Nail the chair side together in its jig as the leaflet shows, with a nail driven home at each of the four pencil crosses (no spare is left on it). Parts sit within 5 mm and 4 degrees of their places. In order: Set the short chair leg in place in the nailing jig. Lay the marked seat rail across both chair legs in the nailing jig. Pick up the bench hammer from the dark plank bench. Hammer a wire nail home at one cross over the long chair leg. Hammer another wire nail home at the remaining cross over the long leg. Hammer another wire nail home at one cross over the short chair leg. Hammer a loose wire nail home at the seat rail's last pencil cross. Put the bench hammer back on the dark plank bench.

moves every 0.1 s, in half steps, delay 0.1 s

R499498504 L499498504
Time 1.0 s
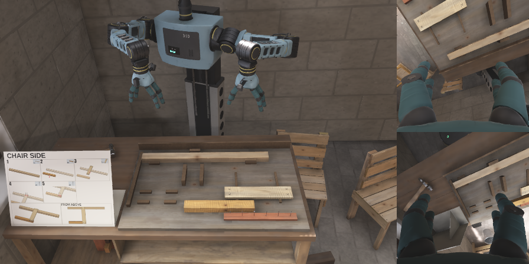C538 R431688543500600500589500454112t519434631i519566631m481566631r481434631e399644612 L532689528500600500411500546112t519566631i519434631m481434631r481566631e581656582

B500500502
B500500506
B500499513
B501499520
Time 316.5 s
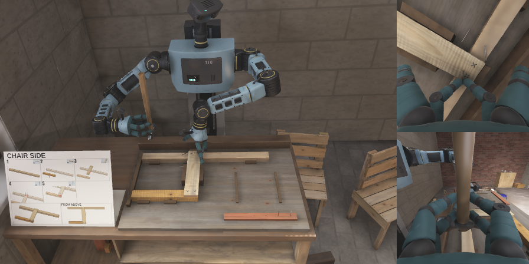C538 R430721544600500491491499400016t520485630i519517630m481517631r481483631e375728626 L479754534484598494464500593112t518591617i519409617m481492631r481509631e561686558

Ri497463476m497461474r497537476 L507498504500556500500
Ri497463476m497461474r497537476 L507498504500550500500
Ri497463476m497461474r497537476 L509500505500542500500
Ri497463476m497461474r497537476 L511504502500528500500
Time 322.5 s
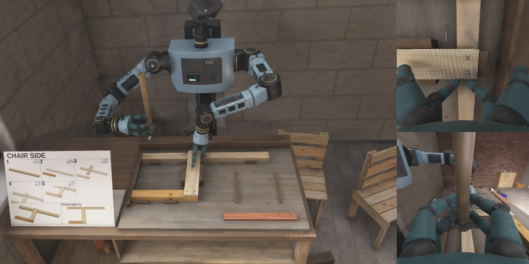C538 R430721544600500491491499400016t520485630i519517631m481517631r481483631e375728626 L481758534483599502507500600112t518591617i519409617m481487631r481512631e562690558

Ri496463477m497461474r496537476 Lm500501501
Ri496463477m497461474r496537476 Lr500502501
Ri496463477m497461474r496537476
Ri496464477m497461474r496537476 Lr500501500
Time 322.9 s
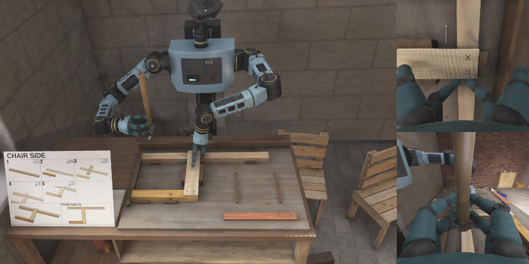C538 R430721544600500491491499400016t520485630i519517631m481517631r481483631e375728626 L480758534483599502507500600112t518591617i519409617m481488632r481513632e561690558

Ri496464477m497461474r496537476 Lm500500499r500499499
Ri496463477m497461474r496537476 Lm500505498r500494499
Ri496463477m497461474r496537476 Lm500504499
Ri496463477m496461474r496537476
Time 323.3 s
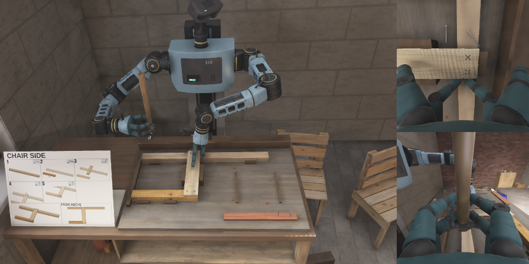C538 R430721544600500491491499400016t520485630i519517631m481517631r481483631e375728626 L480758534483599502507500600112t518591617i519409617m481490631r481511631e561690558

Ri496464477m496461474r496537476 L503498503500502500500
Ri496464477m496461474r496537476
Ri496463477m496461474r496537476
Ri496463477m496461474r496537476
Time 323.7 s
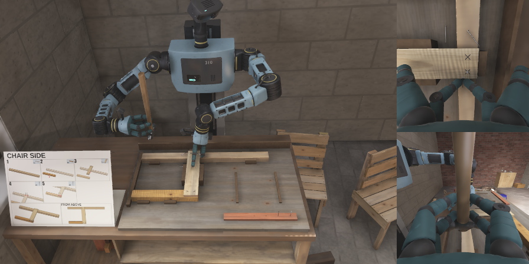C538 R430721544600500491491499400016t520485630i519517630m481517631r481483631e375728626 L481757534483599502508500600112t518591617i519409617m481492631r481508631e561690558

Ri496463477m496461474r496537476
Ri496464477m496461474r496537476
Ri496464477m496461474r496537476
Ri496464477m496461474r496537476
Ri496463477m496461474r496537476
Ri496463477m496461474r496537476
Ri496464477m496461474r496537476
Ri496464477m496461474r496537476
Ri496464477m496461474r496537476
Ri496463477m496461474r496537476 L503498503
Ri496463477m496461474r496537476 L504496501
Ri496464477m496461474r496537476 L506492502
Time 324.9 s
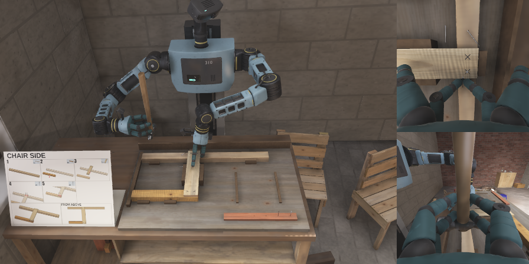C538 R430721544600500491491499400016t520485630i519517631m481517631r481483631e375728626 L481757534483599502508500600112t518591617i519409617m481492631r481508631e562690558

Ri496464477m496461474r496537476 L506492502499500502500
Ri496464477m496461474r496537476 L506490502499498504500
Ri496464477m496461474r496537476 L507484501501498508500
Ri496464477m496461474r496537476 L510476501501496514500
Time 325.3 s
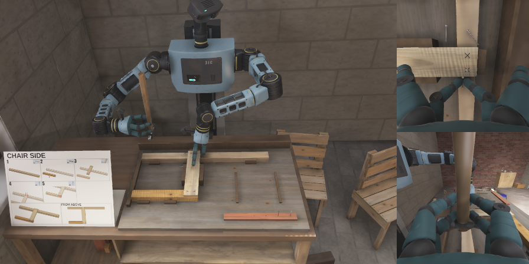C538 R430721544600500491491499400016t520485630i519517630m481517631r481483631e375728626 L481756534482598501508500600112t518591617i519409617m481492631r481508631e563689558

Ri496464477m496461474r496537476 L511472502501496517500e535492509
Ri496464477m496461474r496537476 L513472500502496520500
Ri496464477m496461474r496537476 L513470500502496520500
Ri496464477m496461474r496537476 L510470501502496520500
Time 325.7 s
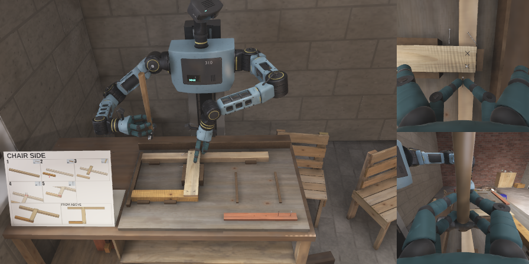C538 R430721544600500491491499400016t520485630i519517630m481517631r481483631e375728626 L483751534470595502505500600112t518591617i519409617m481492631r481508631e571688560

Ri496464477m496461474r496537476 L510476501500496516500
Ri496464477m496461474r496537476 L507484501501496511500
Ri496464477m496461474r496537476 L504490501
Ri496464477m496461474r496537476
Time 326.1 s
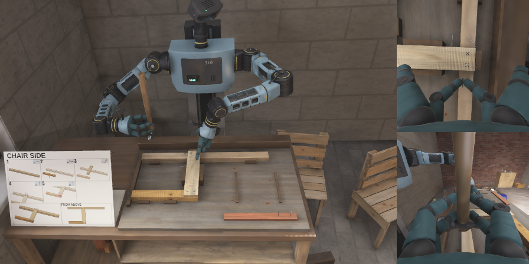C538 R430721544600500491491499400016t520485630i519517630m481517631r481483631e375728626 L484747534463593501503500600112t518591617i519409617m481492631r481508631e575689562

Ri496464477m496461474r496537476
Ri496464477m496461474r496537476
Ri496464477m496461474r496537476 L503500503
Ri496464477m496461474r496537476
Ri496464477m496461474r496537476
Ri496464477m496461474r496537476
Ri496464477m496461474r496537476 L503500503
Ri496464477m496461474r496537476
Ri496464477m496461474r496537476
Ri496464477m496461474r496537476
Ri496464477m496461474r496537476
Ri496464477m496461474r496537476
Ri496464477m496461474r496537476 L503494503500500503500
Ri496464477m496461474r496537476 L506490502499500504500
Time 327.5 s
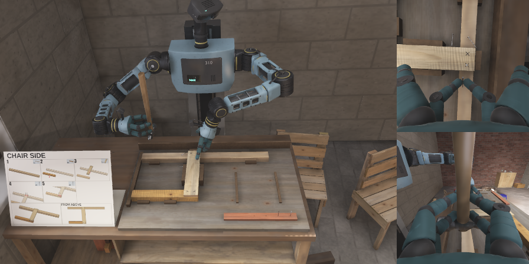C538 R430721544600500491491499400016t520485630i519517630m481517631r481483631e375728626 L484748534463593501502499600112t518591617i519409617m481492631r481508631e575689562

Ri496464477m496461474r496537476 L509480505499498510500
Ri496464477m496461474r496537476 L512470505500496516500
Ri496464477m496461474r496537476 L515462505500494518500
Ri496464477m496461474r496537476 L515460505500494521500
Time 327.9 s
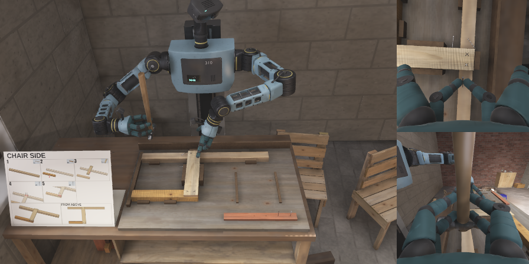C538 R430721544600500491491499400016t520485630i519517630m481517631r481483631e375728626 L485745534458591501501500600112t518591617i519409617m481492631r481508631e579689563

Ri496464477m496461474r496537476 L513466506500494518500
Ri496464477m496461474r496537476 L509474505501496514500
Ri496464477m496461474r496537476
Ri496464477m496461474r496537476 L503492503
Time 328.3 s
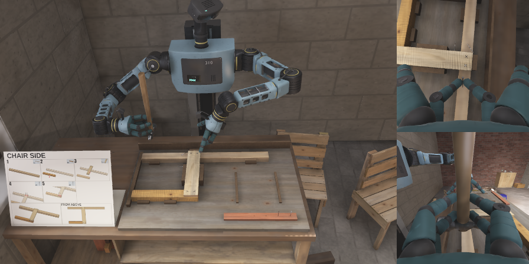C538 R430721544600500491491499400016t520485630i519517630m481517631r481483631e375728625 L486738535447585499498500600112t518591617i519409617m481492631r481508631e585689567

Ri496464477m496461474r496537476
Ri496464477m496461474r496537476
Ri496464477m496461474r496537476
Ri496464477m496461474r496537476
Ri496464477m496461474r496537476 L501502498499498502500
Ri496464477m496461474r496537476 L499506486493490505500
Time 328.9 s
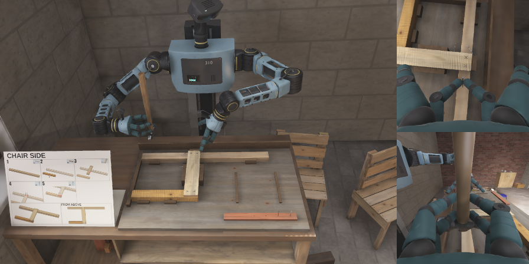C538 R430721544600500491491499400016t520485630i519517630m481517631r481483631e375728625 L487737535447585499498499600112t518591617i519409617m481492631r481508631e586689567

Ri496464477m496461474r496537476 L497514466487480512500e505496504
Ri496464477m496461474r496537476 L495518448479470521500e512494508
Ri496464477m496461474r496537476 L492516435471464533500e521494513
Ri496464477m496461474r496537476 L492510438468466546500e525496516
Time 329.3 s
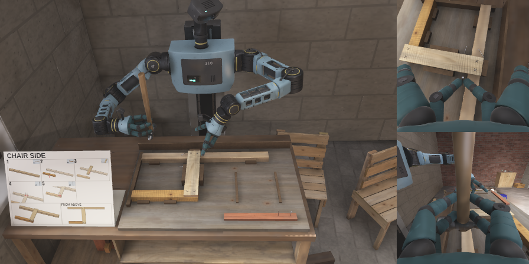C538 R430721544600500491491499400016t520485630i519517630m481517631r481483631e375729625 L485740527441579485484507599112t518591617i519409617m481492631r481508631e587689568

Ri496464477m496461474r496537476 L491500461470476556500e524496518
Ri496464477m496461474r496537476 L492492493478490563500e527496521
Ri496464477m496461474r496537476 L492484530487506565500e529498522
Ri496464477m496461474r496537476 L496482563496520563500e529496522
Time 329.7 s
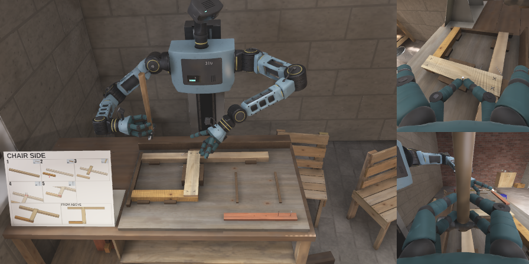C538 R430721544600500491491499400016t520485630i519517630m481517631r481483631e375729625 L483740520422552465467514593112t518591617i519409617m481492631r481508631e591688571

Ri496464477m496461474r496537476 L502486586504530554500e521500518
Ri496464477m496461474r496537476 L505490589510532543500e517498514
Ri496464477m496461474r496537476 L507494575511528530500
Ri496464477m496461474r496537476 L505496549508518518500
